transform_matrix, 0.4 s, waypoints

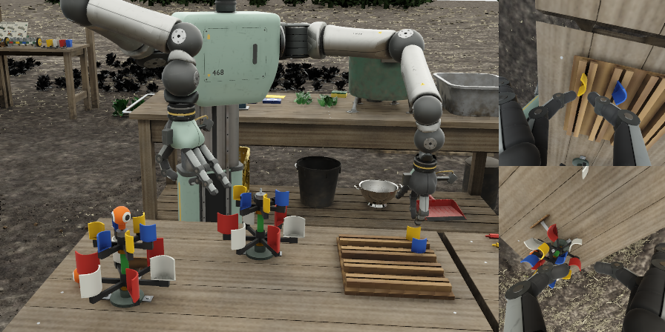R 553 -288 1134, -1 -1 -100, 82 57 -1, 34, tips 0 -27 129, 23 102 129, 0 25 131, -23 101 131. L 554 378 943, -10 3 -99, 93 -36 -11, 17, tips 0 18 145, 23 -103 129, 0 -16 146, -23 -103 129. Base. Camera 1661 -599 1550, -87 37 -31, 39 92 1
right matrix: -0.565 0.825 -0.011 0.553 0.825 0.565 -0.005 -0.288 0.002 -0.012 -1.000 1.134; gripper: 0.034; thumb: 0.000 -0.027 0.129; index: 0.023 0.102 0.129; middle: 0.000 0.025 0.131; ring: -0.023 0.101 0.131
left matrix: 0.359 0.927 -0.104 0.554 0.933 -0.358 0.032 0.378 -0.008 -0.109 -0.994 0.943; gripper: 0.017; thumb: 0.000 0.018 0.145; index: 0.023 -0.103 0.129; middle: 0.000 -0.016 0.146; ring: -0.023 -0.103 0.129
base: 0.000 0.000 0.000

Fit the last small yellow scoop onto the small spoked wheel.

right matrix: -0.565 0.825 -0.011 0.554 0.825 0.565 -0.004 -0.289 0.003 -0.011 -1.000 1.134; gripper: 0.035; index: 0.023 0.102 0.130; middle: 0.000 0.026 0.130; ring: -0.023 0.103 0.129
left matrix: 0.353 0.931 -0.095 0.554 0.936 -0.351 0.034 0.379 -0.002 -0.101 -0.995 0.938; thumb: 0.000 0.019 0.144; ring: -0.023 -0.102 0.129
